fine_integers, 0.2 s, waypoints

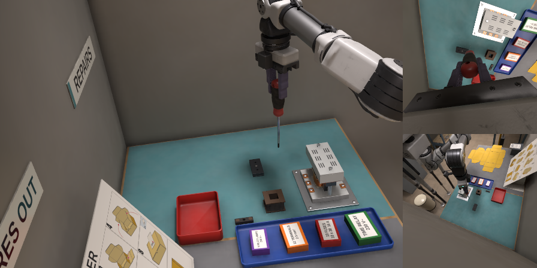R 661 -167 262, 0 -1 -100, -45 89 -1, 31. Base. Camera 846 821 785, 2 -85 -53, -99 6 -13
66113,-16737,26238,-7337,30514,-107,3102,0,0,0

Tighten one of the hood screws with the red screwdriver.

57914,-13490,28811,-14254,28067,-105,2181,-8,-8,1
